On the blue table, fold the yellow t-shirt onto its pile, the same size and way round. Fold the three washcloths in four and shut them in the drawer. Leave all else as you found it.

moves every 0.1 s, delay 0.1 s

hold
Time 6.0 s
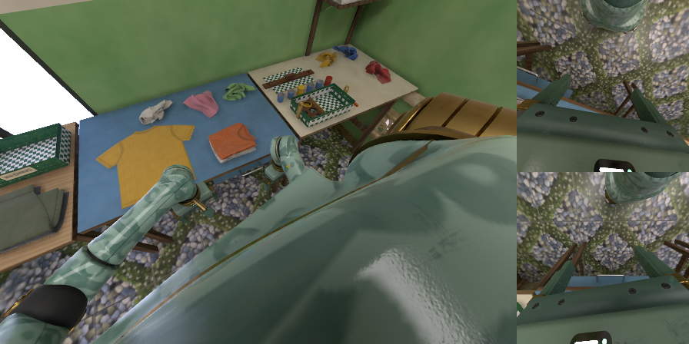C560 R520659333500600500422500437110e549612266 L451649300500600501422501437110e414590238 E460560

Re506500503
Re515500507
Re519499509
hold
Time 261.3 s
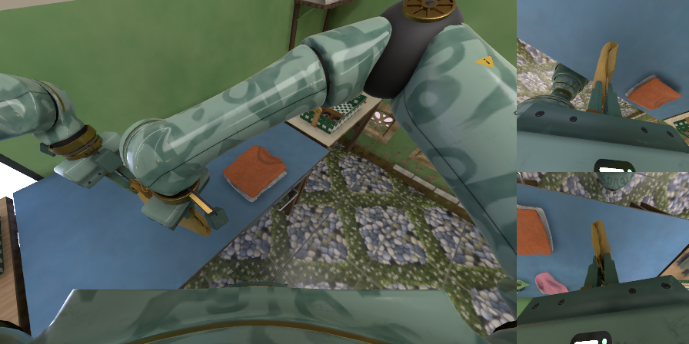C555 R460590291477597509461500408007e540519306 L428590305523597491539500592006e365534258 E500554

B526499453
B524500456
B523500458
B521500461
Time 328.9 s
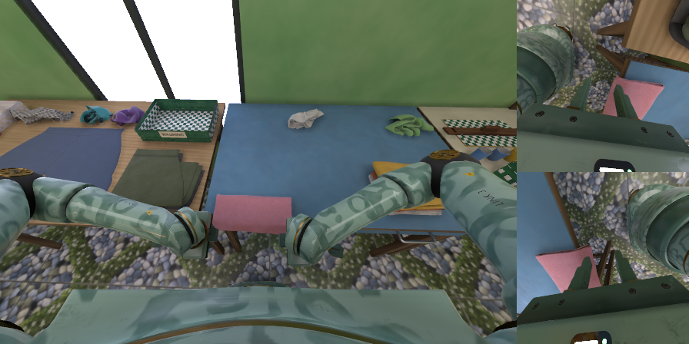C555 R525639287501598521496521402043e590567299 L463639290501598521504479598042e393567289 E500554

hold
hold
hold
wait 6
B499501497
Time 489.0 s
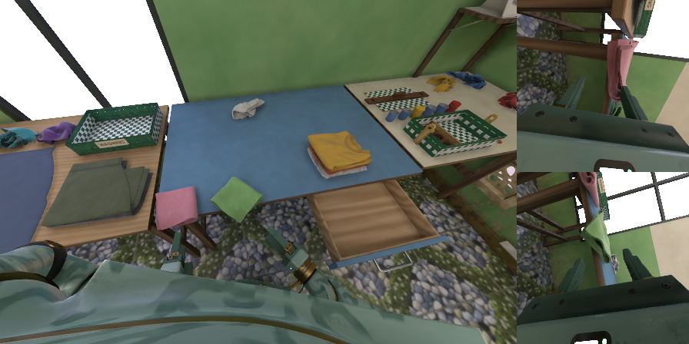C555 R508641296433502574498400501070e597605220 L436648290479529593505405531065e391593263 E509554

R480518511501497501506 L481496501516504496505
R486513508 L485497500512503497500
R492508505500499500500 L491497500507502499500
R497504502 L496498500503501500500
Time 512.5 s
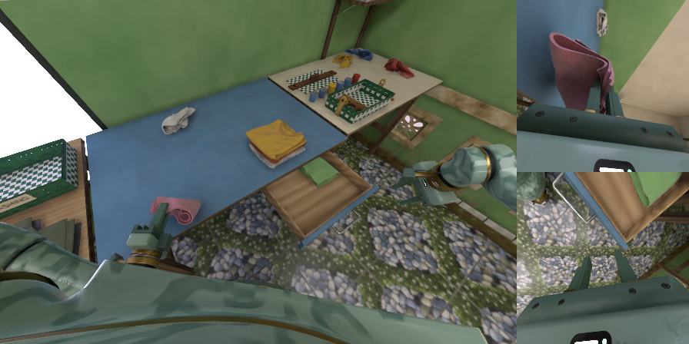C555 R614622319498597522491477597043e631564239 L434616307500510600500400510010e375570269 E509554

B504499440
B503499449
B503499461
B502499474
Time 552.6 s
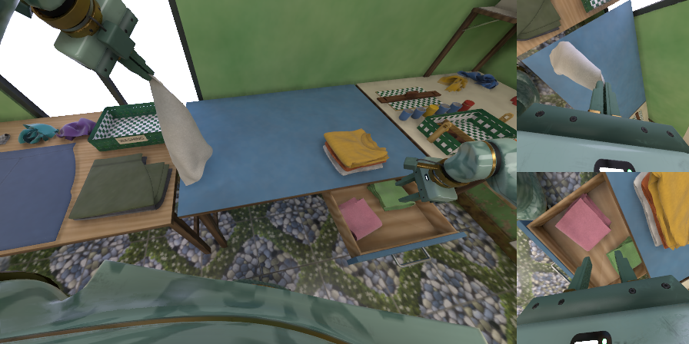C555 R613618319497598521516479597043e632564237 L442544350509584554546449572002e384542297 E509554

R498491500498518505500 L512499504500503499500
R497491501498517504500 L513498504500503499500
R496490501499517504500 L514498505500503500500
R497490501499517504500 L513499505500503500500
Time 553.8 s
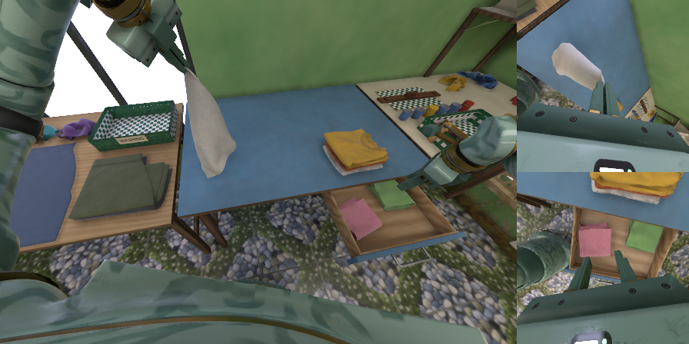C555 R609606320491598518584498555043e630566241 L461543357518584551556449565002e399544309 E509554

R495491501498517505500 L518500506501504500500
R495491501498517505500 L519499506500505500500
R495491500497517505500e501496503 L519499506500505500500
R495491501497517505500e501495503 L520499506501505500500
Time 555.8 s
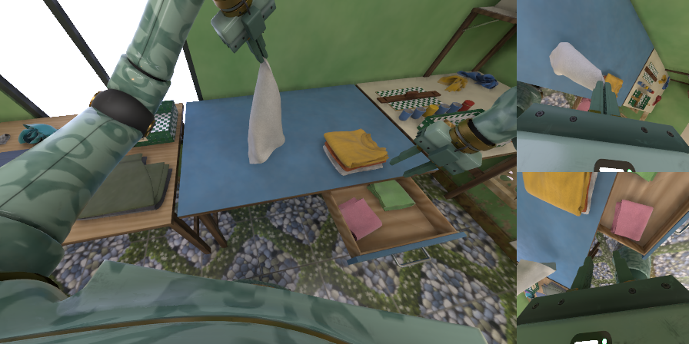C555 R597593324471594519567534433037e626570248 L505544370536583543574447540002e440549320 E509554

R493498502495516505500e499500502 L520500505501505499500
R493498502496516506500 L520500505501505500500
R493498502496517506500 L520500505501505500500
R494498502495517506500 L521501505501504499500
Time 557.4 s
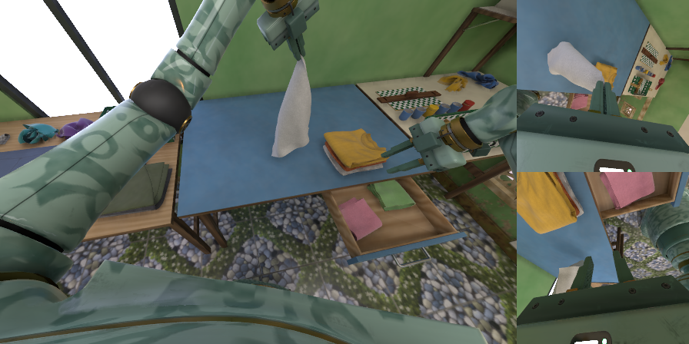C555 R589592326461590522506527404037e623575250 L528545376546581537579444525002e459544318 E509554

R500499499 L499499498
hold
hold
hold
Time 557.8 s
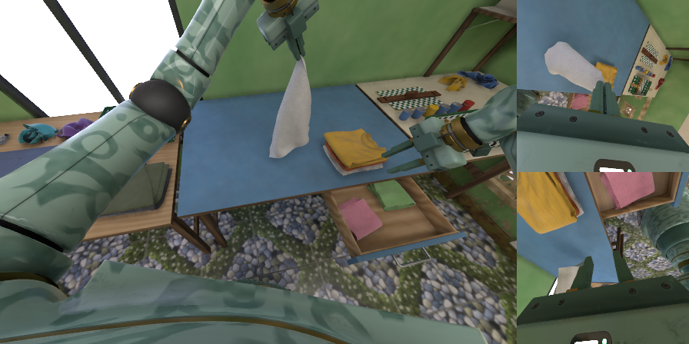C555 R589591326461590522506527404037e623575250 L528545376546581537579444525002e459545318 E509554

hold
hold
hold
hold
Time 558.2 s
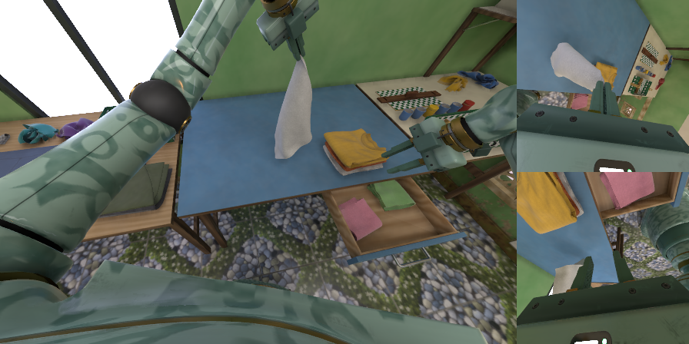C555 R589592326461590522506527404037e623575250 L528545376546581537579444525002e459545318 E509554

hold
hold
hold
hold
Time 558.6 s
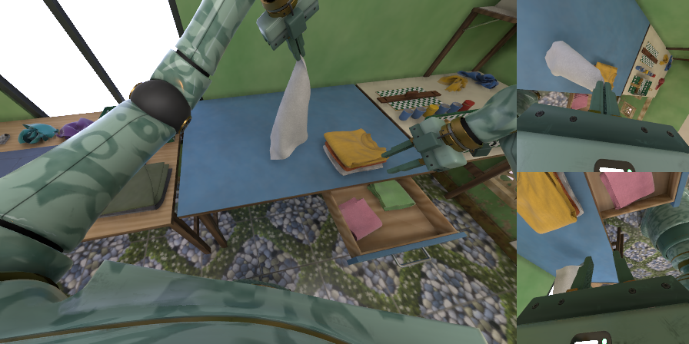C555 R589592326461590522506527404037e623575250 L528545376546581537579444525002e459545318 E509554

hold
R498500500 L492501497
R497500501 L484503494
R494500502 L474507490499500500500e480519500
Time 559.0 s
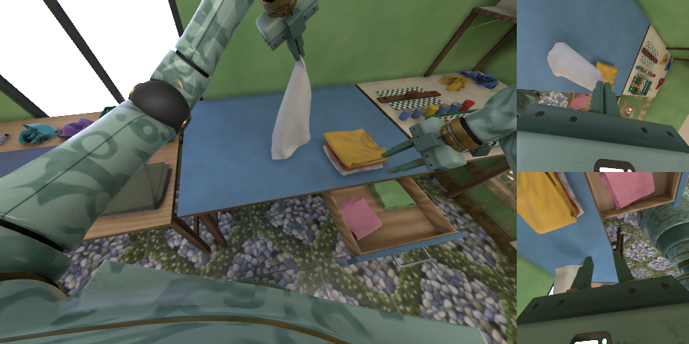C555 R589592326461590522506527404037e622575250 L526545376545581537579444525002e457546319 E509554

R492500502 L468510487499499500500
R490500503 L466513487499499500500
R489501503 L467515487
R488501504e498499505 L468517487498500500500
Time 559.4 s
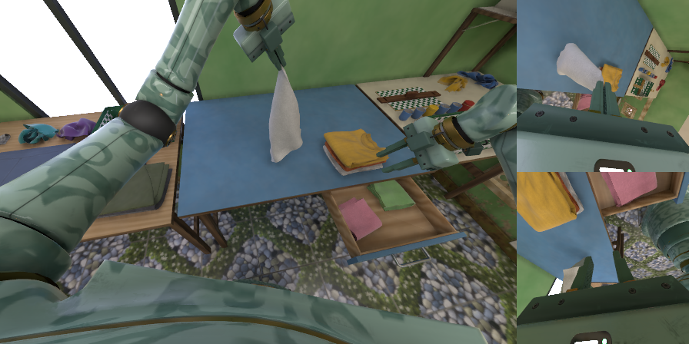C555 R586592328461590522506526404037e621576252 L514550371546581538578443527002e446555319 E509554

R488501504e499498505 L469519486
R487501503 L470521486497500500500
R486502504 L471523487497499499500
R485502505 L471524488497499499500
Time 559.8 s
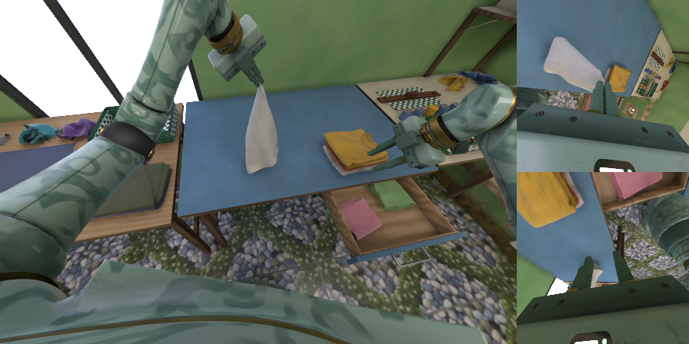C555 R580593330462590522506526404037e620576255 L500558366546581536578444528002e433564316 E509554

R484502505e495501508 L471524488e475522485
R484502505e497498508 L472524487498500500500e477522483
R484502506e495500508 L473525488497499500500
R482503506e492503508 L473525489
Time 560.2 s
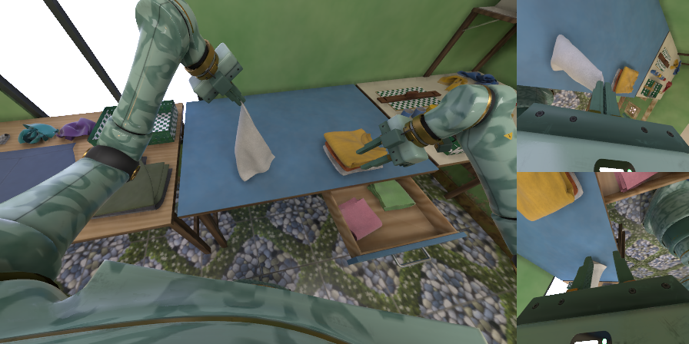C555 R574594332462590522506526404037e618576258 L488568360546582535577444531002e421573309 E509554

R481503507501501500500e493502508 L473526489498499499500
R481503507e495500508 L474526489498499499500
R481503507501500501500e493502509 L475526489498499499500
R480504507e490504509 L475527489498499499500
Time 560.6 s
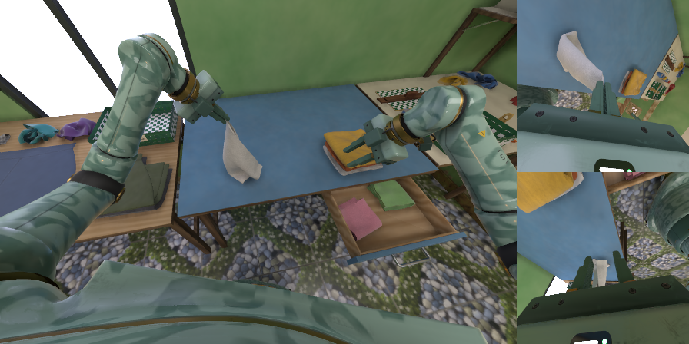C555 R566596335462589523505527404037e615576262 L476580356547582533575444534002e412582299 E509554

R479504507501500500500e491502510 L475527489497499500500
R478504507502500500500e492500510 L476527489497499500500
R478505508e491501511 L476528489498499499500
R477505508e489500512 L476528489498499498500
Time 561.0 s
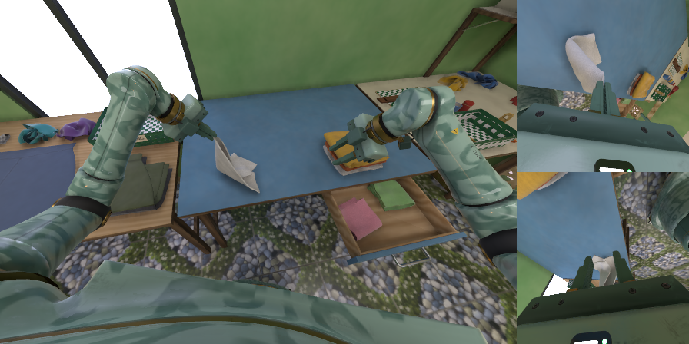C555 R556597339461589524505529404037e611577267 L465592351547583531574444537002e405589288 E509554

R476505509e489499512 L477528490497499498500
R475506509501500500500e487500512 L477528490498499499500
R475507509e487500512 L477528490498499499500
R475507509501501500500e487499512 L478528490498499498500
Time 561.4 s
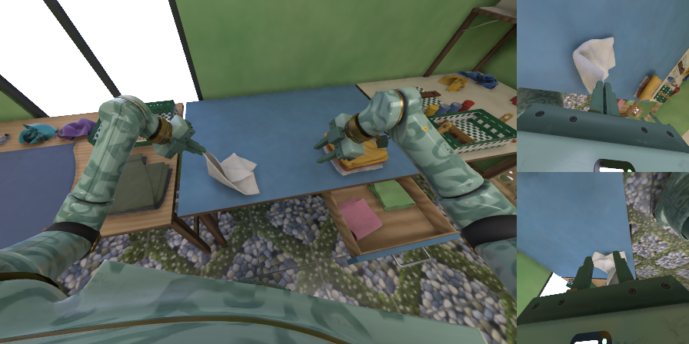C555 R546600343461589525506529405037e605577273 L455605347549582529572443540002e401595275 E509554

R474508510e485500512 L478529490498499498500
R472509511501500501500e484499513 L478529490499499498500
R472509510e484499512 L479528490499499499500
R479507508501500500500 L485521493499499499500
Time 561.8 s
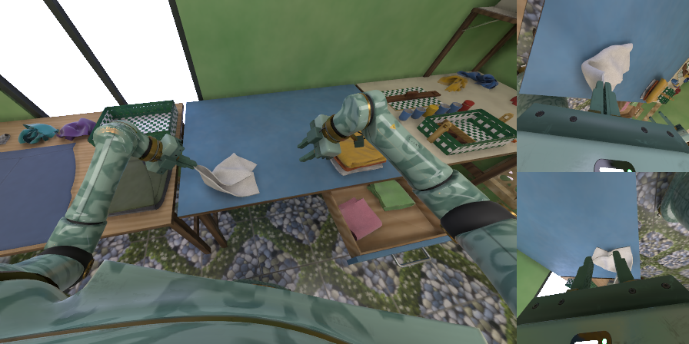C555 R534604348461588526505530405037e599576279 L445617343551581527570442542002e400600263 E509554

R487505505 L491513496
R495502502 L496506497
hold
hold
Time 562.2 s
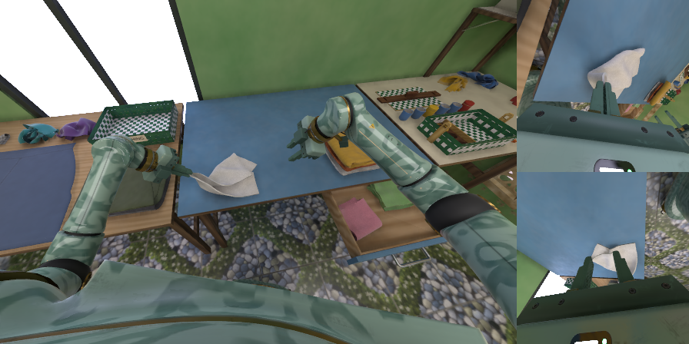C555 R527607350461588526505531405037e594577282 L440624341552581527569442543002e400602258 E509554

hold
R494503497501497498500
R487506494501494496500e496495506
R480510491502490494500e493491510
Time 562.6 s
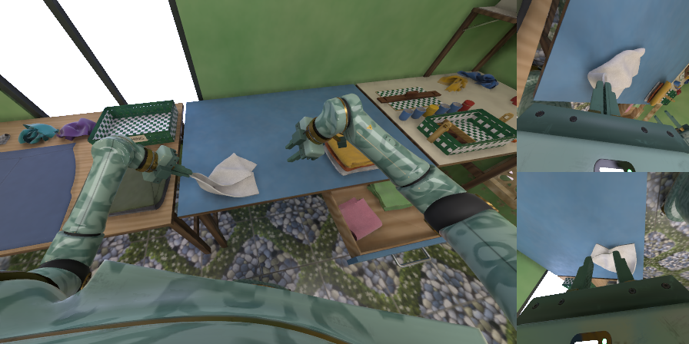C555 R525608350462589526509531405037e593577282 L440624341552581527569442543002e400602258 E509554

R477514489502488492500
R475517489501486491500
R475518488500485490500e482489515
R477518489500485490500e482488514
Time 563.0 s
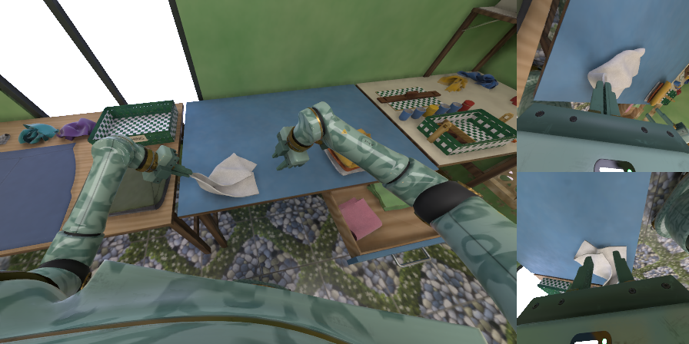C555 R515615345469593521530530410037e588574286 L440624341552581527569442543002e400602258 E509554

R480519489500485491500e479494511
R481520489500484491500
R482521490499484491500
R484522491498485491500
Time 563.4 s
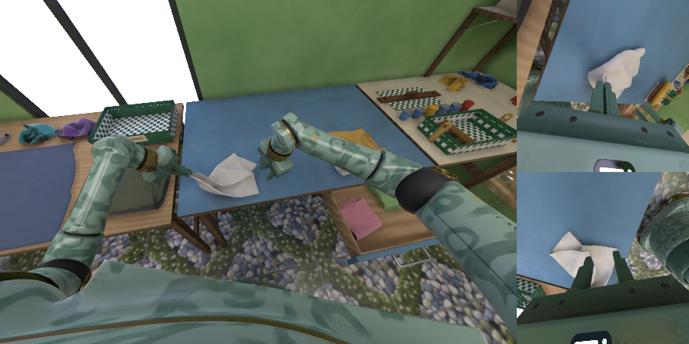C555 R506623341479597514555524420037e579571292 L440624341552581527569442543002e400602258 E509554

R485523491498485491500
R487523491498484492500
R488522492497485492506
R492518494498489494500
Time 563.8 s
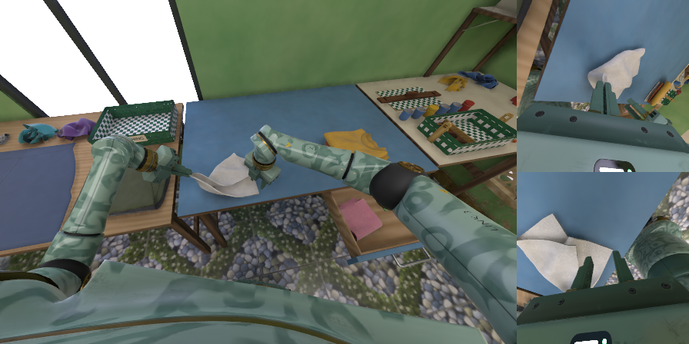C555 R500634337490599507575512435037e567570294 L440624341552581527569442543002e400601258 E509554

R496511497499493497500
R499505498
hold
R499499499500500500500
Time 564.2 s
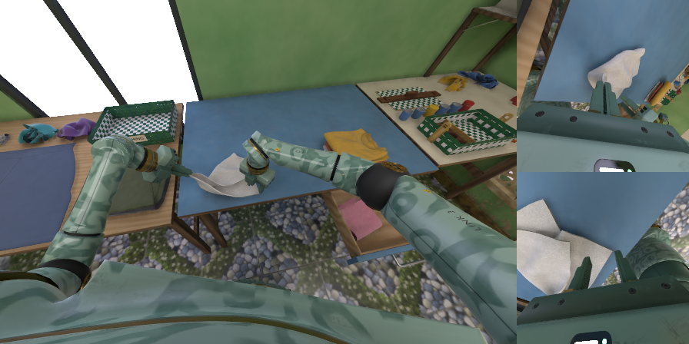C555 R498638336494600504581508442043e561571294 L440624341552581527569442543002e400601258 E509554

R500499500
hold
hold
hold
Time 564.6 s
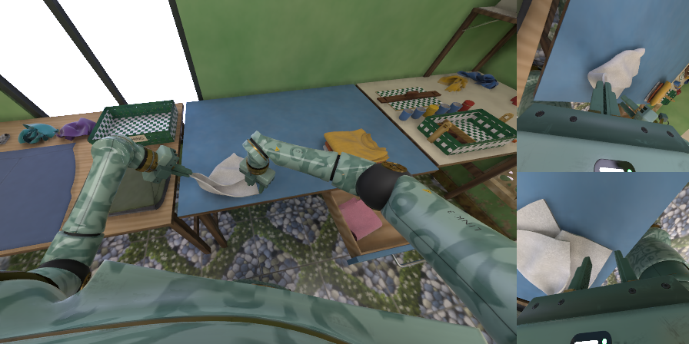C555 R498638336494600504581507442043e561571294 L440624341552581527569442543002e400601258 E509554

R499505499500500499500
R499511499
R499513499
R500512499499500499500
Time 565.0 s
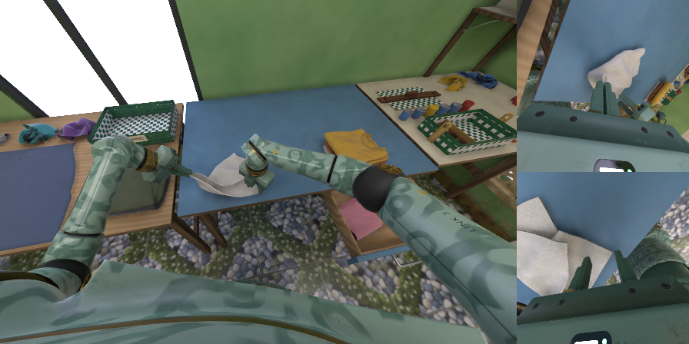C555 R498642336495600504581507442043e559572294 L440624341552581527569442543002e400601258 E509554

R500507498
R499501499500500500500
hold
hold
R500500500
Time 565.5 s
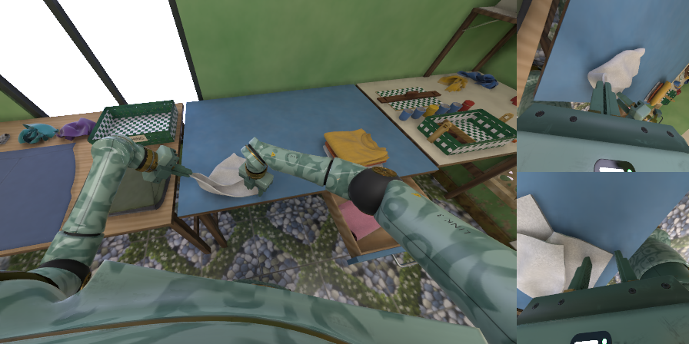C555 R497644336495600503581506442043e558573293 L440624341552581527569442543002e400602258 E509554

R500501500
R500502499
R500502499
R500502500
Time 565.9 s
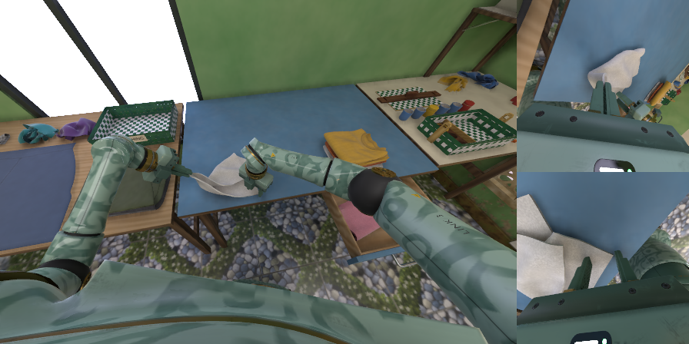C555 R497645336495600503581506442043e557573293 L440624341552581527569442543002e400602258 E509554

R500503500
R500503500500500500494
R501503499
R502504498500500500496
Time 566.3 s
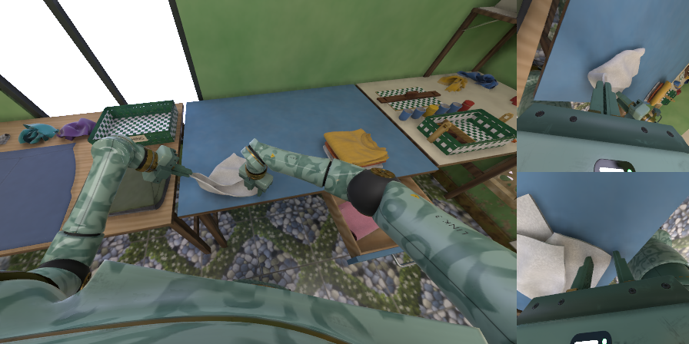C555 R497645336495600503581506442037e557574293 L440624341552581527569442543002e400602258 E509554

hold
R503503498499500499494
hold
R503503498499501499496
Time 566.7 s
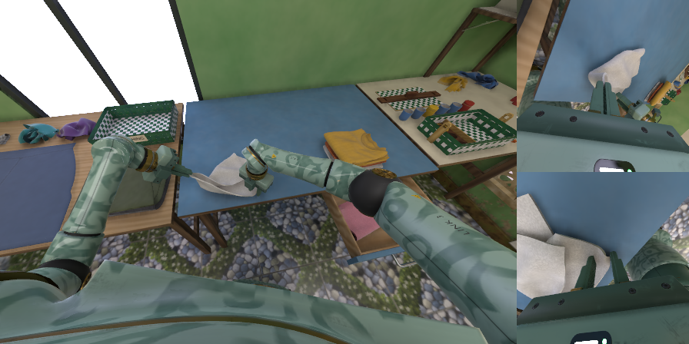C555 R497645336495600504581507442027e558574293 L440624341552581527569442543002e400602258 E509554

R503503497
R503503497499500499494
R503503497
R503503498500500499495
